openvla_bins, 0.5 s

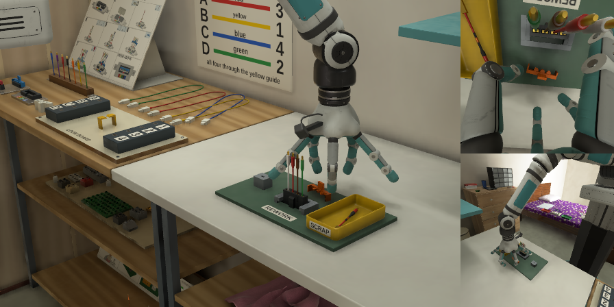R 199 42 1363, 3 93 36, 14 -36 92, 82, tips 0 -49 147, 112 -36 130, 29 40 147, -29 40 147, -113 -36 129. Camera 591, -4 -93 -37

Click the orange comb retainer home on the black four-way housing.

124 139 139 129 124 127 133 128 128 128 128 128 128 128 128 128 128 128 128 128 128 128
